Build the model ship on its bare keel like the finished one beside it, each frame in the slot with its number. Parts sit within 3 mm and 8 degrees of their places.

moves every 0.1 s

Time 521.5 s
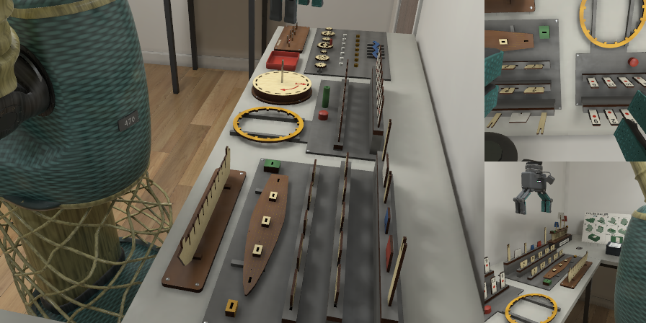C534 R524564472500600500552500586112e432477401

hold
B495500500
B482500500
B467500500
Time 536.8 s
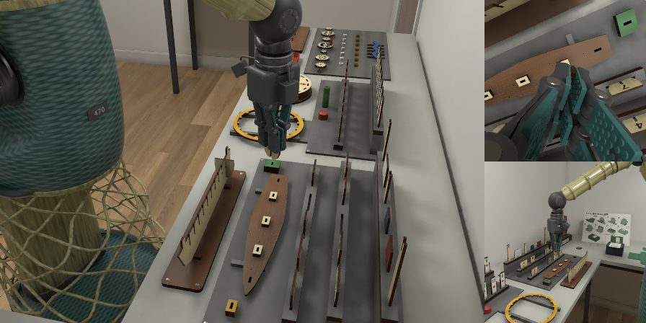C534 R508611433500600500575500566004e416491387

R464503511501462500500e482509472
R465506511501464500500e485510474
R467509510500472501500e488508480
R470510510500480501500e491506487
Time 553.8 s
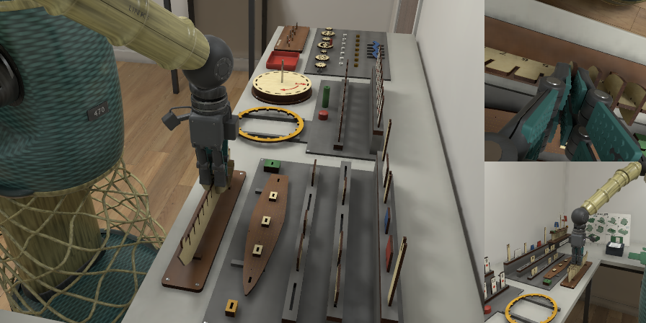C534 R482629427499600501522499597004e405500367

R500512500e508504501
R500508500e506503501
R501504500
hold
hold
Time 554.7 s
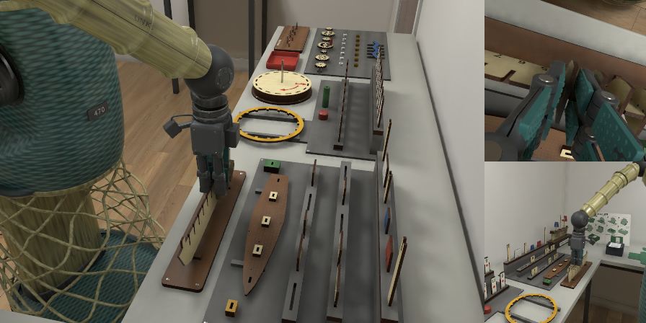C534 R483632427499600501523499597013e407502367

R499493501
R500485500500501500500
R503474497500506500500e485492501
R506466494500513500509e482489503
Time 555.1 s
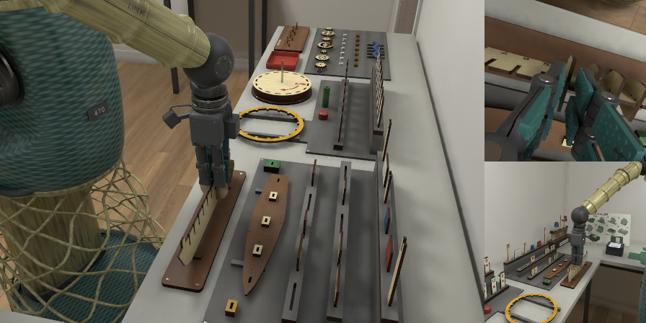C534 R483625427499600501526499596013e403499367

R513468486500523500500e485487508
R522474478500532500500e492487512
R528483472500535501500e501490513
R531492469499536500500e509492514
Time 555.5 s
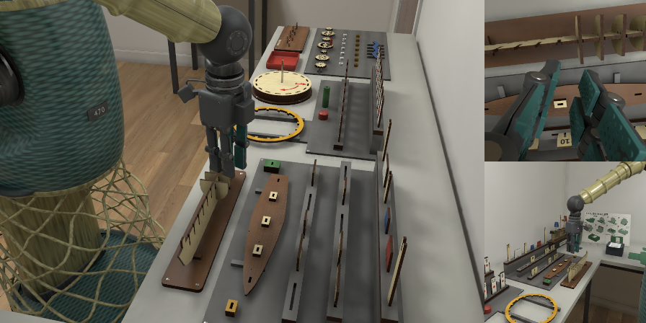C534 R492614418499600501564499576022e399494371

R531499468499536500500e514495515
R531504468500536500500e518497515
R531509468499536500500e522500515
R530513469499536499500e525502514
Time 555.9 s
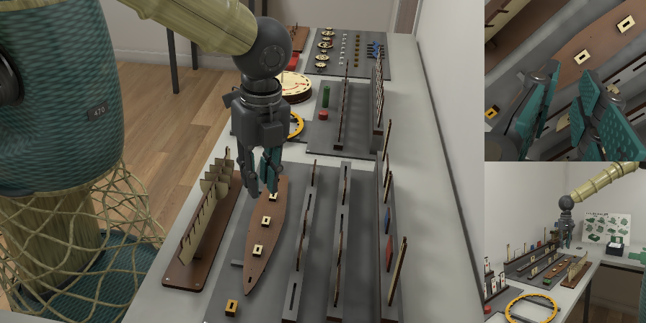C534 R505615404499600501595501531022e407493377

R529517471499536499500e527504514
R528521472499535500500e529507514
R524526475499525500500
R520531479499515499500
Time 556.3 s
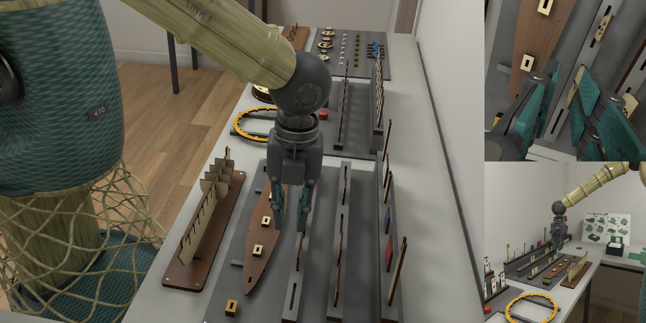C534 R516622392499600501599501486022e419497382

R512530487500507499500
R505526496e514513496
R501519500e509508497
R500512500e505504499
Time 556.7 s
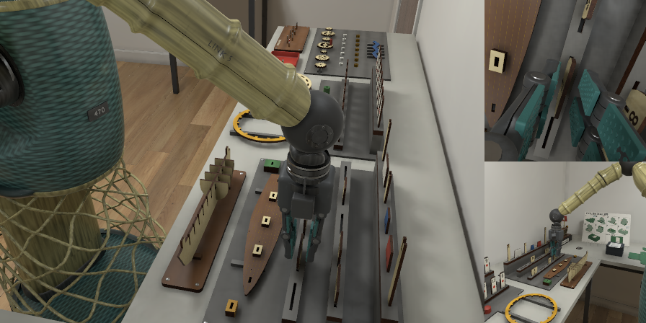C534 R521634388499600501597501476022e426503381

Re502502500
R499501501
hold
hold
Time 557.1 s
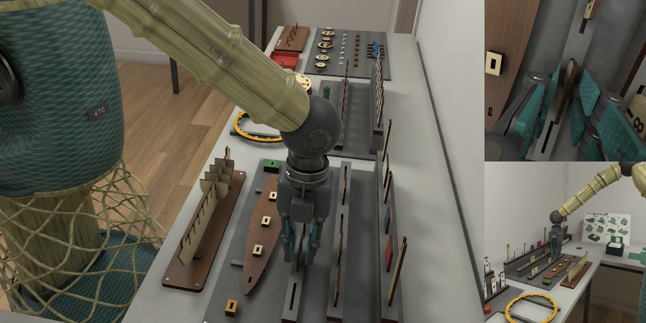C534 R521636388500600501597501477022e427503381

R500500500500500500478
hold
hold
hold
hold
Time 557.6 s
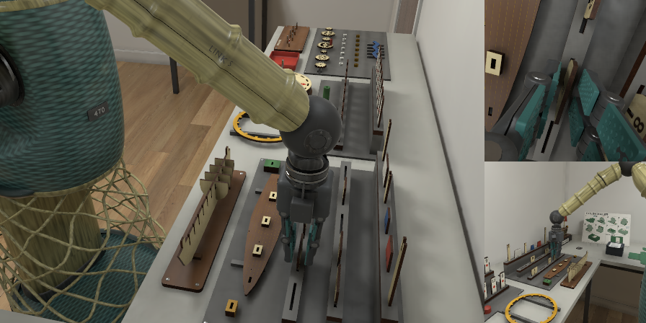C534 R521637388500600501597501477021e427503381

hold
hold
hold
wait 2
R500494500
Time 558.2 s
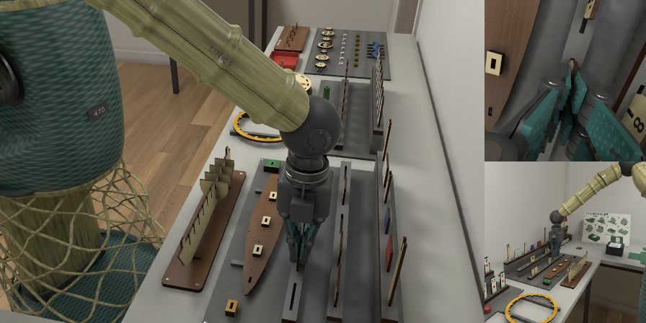C534 R521636388500600501597501477004e427503381

R500486500
R500475501e489490501
R499466502500497500500e484488500
R493460506499485500500e476487495
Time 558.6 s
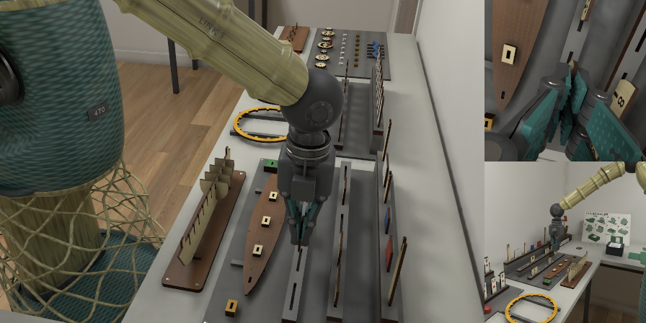C534 R520624388500600501598500481004e422499381

R486460511500472500500e470490488
R479466517500464500500e468493484
R473476522500462501500e469496482
R470484526500462501500e472498483
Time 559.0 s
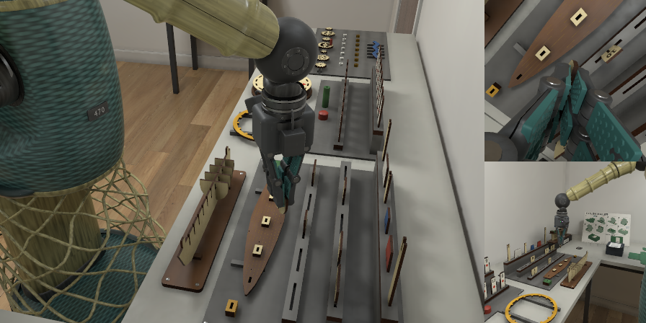C534 R510611396500600500594500534004e408495375

R468490528500461501500e474501482
R466495529501461501500e476504482
R466499528501462501500e479506482
R467503528501462501500e483509482
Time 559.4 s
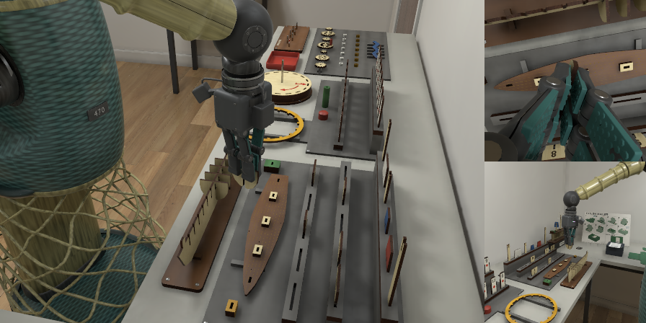C534 R497609407500600500565500576004e397496368

R468506528500463501500e487510483
R470511526500471501500e492508487
R473514523501480501500
R481516517501490501500
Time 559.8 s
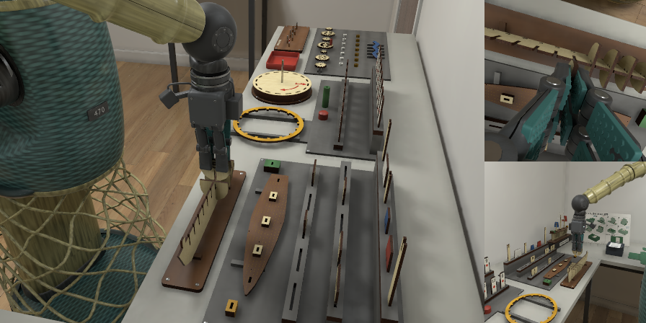C534 R483614419499600500523500597004e393499363

R488517510
R495515505
R499510502
hold
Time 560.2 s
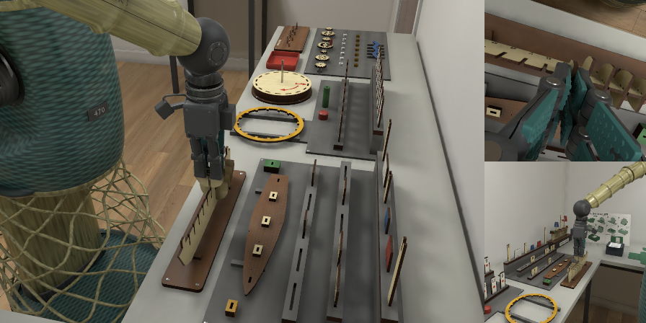C534 R481619421499600501523500597004e396499364

R500501500
hold
hold
R500505500
R500510501e505505497
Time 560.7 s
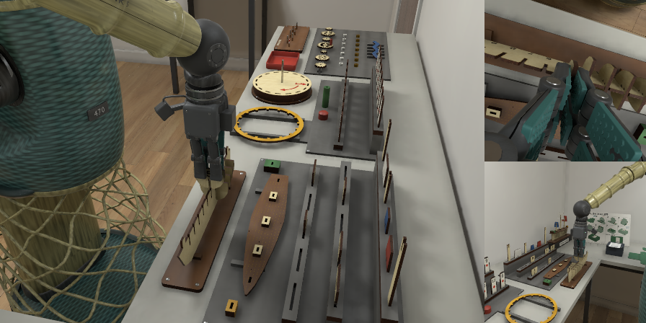C534 R481620421499600501523500597004e396499364

R500513501
R500513500
R500511500
R500510500
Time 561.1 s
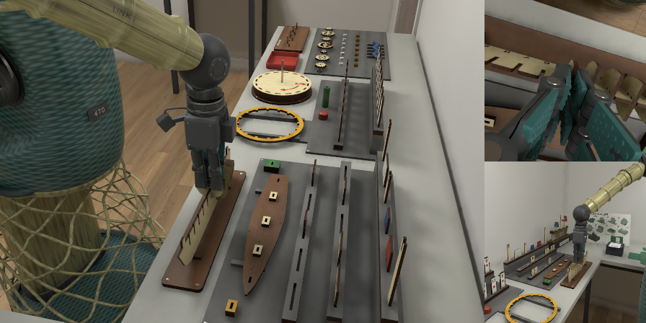C534 R481625421499600501523500597004e399501363

R500511500
R500513500
R500512500
R500508500e505504498
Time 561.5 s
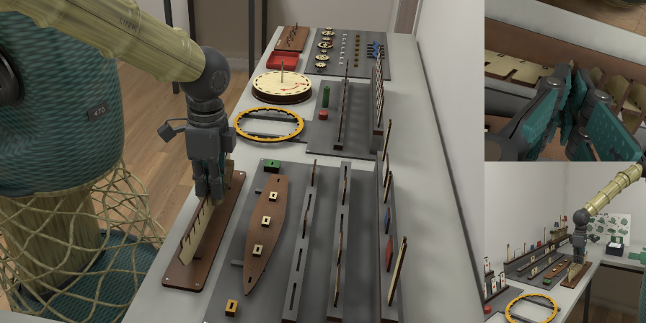C534 R481630421499600501523500597004e402502364

R500504500
hold
hold
R500501500500500500510
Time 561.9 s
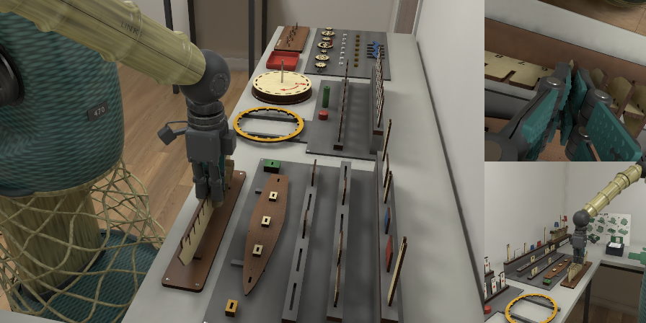C534 R481631421499600501523500597004e403503363

R500500500500500500507
hold
R501498501
R500492501
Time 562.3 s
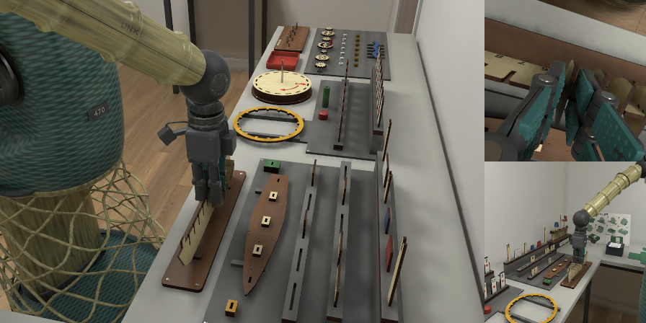C534 R481631421499600501523500597013e403503363

R501483499
R504471495500505500500e483492500
R510462489500512500509e480490501
R521462478500523500500e485488506
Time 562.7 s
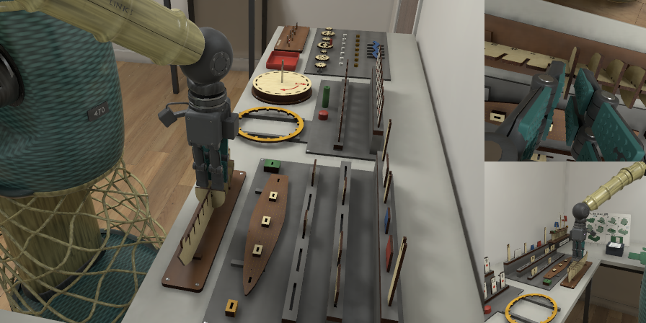C534 R483620418499600501531499595015e396500364

R531467467500533500500e494488510
R537476460500536500500e503491511
R539484457499537500500e512495511
R540491455499537500500e518498512
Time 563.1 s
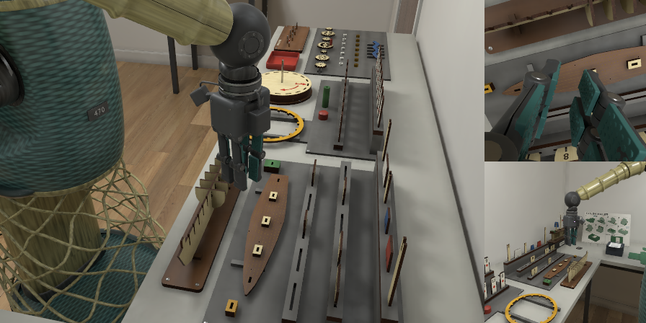C534 R498609402499600501575500566022e397496368

R541496455499537500500e523500512
R541502455499537499500e528503511
R541507455499537499500e532507511
R540513456499537499500e535512510
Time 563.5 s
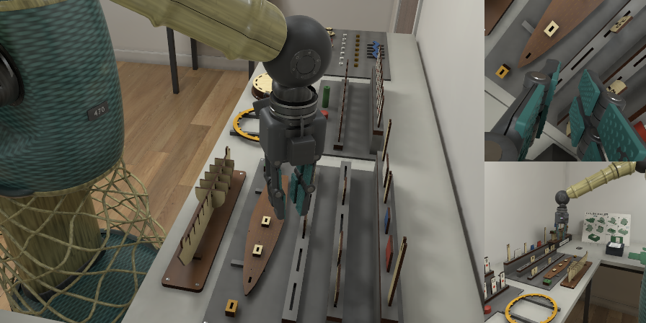C534 R516609382499600501599500516022e408498372

R538520459499535500500e537516508
R533528465499524499500
R526534473499513499500
R514535484
